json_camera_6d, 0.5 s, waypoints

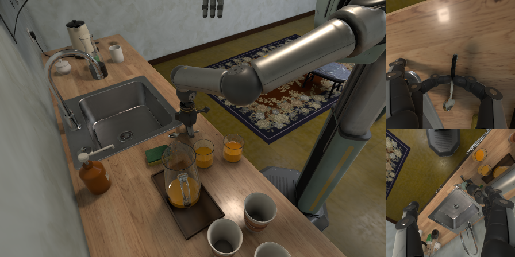R 77 -405 741, 5 72 69, -24 68 -69, 126, tips 0 -75 145, 23 74 147, 0 74 147, -23 74 147. L -20 19 1018, 2 67 74, 26 71 -65, 1, tips 0 14 128, 23 -89 139, 0 -5 130, -23 -92 138. Camera 716, -5 -72 -69
{"right": {"position": [0.077, -0.405, 0.741], "rotation": [0.970, 0.130, -0.206, -0.238, 0.679, -0.695], "gripper": 0.126, "thumb": [0.000, -0.075, 0.145], "index": [0.023, 0.074, 0.147], "middle": [0.000, 0.074, 0.147], "ring": [-0.023, 0.074, 0.147]}, "left": {"position": [-0.020, 0.019, 1.018], "rotation": [0.967, -0.204, 0.156, 0.256, 0.713, -0.653], "gripper": 0.001, "thumb": [0.000, 0.014, 0.128], "index": [0.023, -0.089, 0.139], "middle": [0.000, -0.005, 0.130], "ring": [-0.023, -0.092, 0.138]}}

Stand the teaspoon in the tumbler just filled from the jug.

{"right": {"position": [0.077, -0.405, 0.741], "rotation": [0.970, 0.130, -0.205, -0.238, 0.678, -0.695], "gripper": 0.126, "thumb": [0.000, -0.075, 0.145], "index": [0.023, 0.074, 0.147], "middle": [0.000, 0.074, 0.147], "ring": [-0.023, 0.074, 0.147]}, "left": {"position": [-0.024, 0.003, 0.998], "rotation": [0.966, -0.205, 0.156, 0.257, 0.707, -0.659], "gripper": 0.000, "thumb": [0.000, 0.009, 0.126], "index": [0.023, -0.092, 0.137], "middle": [0.000, -0.001, 0.129], "ring": [-0.023, -0.096, 0.135]}}
